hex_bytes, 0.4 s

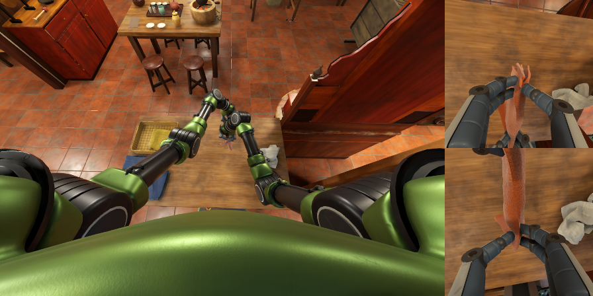R 35 821 430, 10 99 4, 99 -10 -5, 3, tips 0 -15 143, 12 6 146, -12 5 145. L 40 820 557, 10 100 -1, 99 -10 -4, 5, tips 0 12 143, 12 -9 146, -12 -11 146. Base. Head 0 66. Camera 1810, -1 91 41, 100 1 0

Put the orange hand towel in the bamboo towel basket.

7FF7E87FC7F8800800FFF8008008008008008008008008007FF7E87FC7F8800800FFF800800800800800800800800800800CC7800800800
